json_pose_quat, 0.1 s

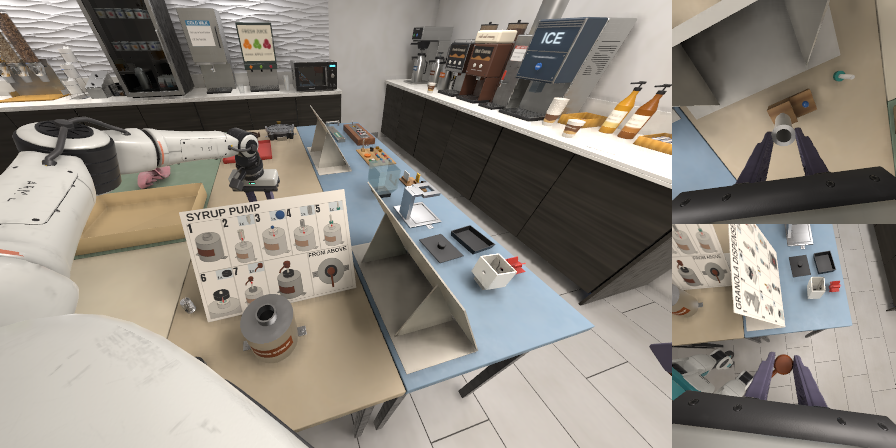R 387 -217 360, 26 15 -95, 50 -87 0, 32. L 548 545 136, 15 9 -98, -50 87 0, 40. Base. Head 30 40. Camera 144 43 594, 66 38 -64, 50 -87 0
{"right": {"position": [0.387, -0.217, 0.360], "rotation": [0.040, -0.955, -0.256, -0.145], "gripper": 0.032}, "left": {"position": [0.548, 0.545, 0.136], "rotation": [0.085, -0.257, 0.962, 0.022], "gripper": 0.040}, "base": [0.000, 0.000, 0.000], "head": [0.522, 0.698]}

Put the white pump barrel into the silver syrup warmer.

{"right": {"gripper": 0.023}, "left": {"position": [0.547, 0.542, 0.183], "rotation": [0.084, -0.222, 0.971, 0.027], "gripper": 0.001}, "head": [0.521, 0.697]}
